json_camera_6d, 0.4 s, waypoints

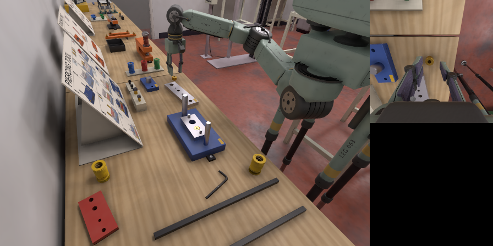R -48 -265 982, -3 77 64, 91 -24 33, 40. Base. Camera 477, 3 -77 -64
{"arm": {"position": [-0.048, -0.265, 0.982], "rotation": [-0.412, -0.595, 0.690, 0.911, -0.242, 0.334], "gripper": 0.040}, "base": [0.000, 0.000, 0.000]}

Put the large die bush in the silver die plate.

{"arm": {"position": [-0.053, -0.244, 0.997], "rotation": [-0.411, -0.598, 0.687, 0.911, -0.241, 0.335], "gripper": 0.040}, "base": [0.000, 0.000, 0.000]}
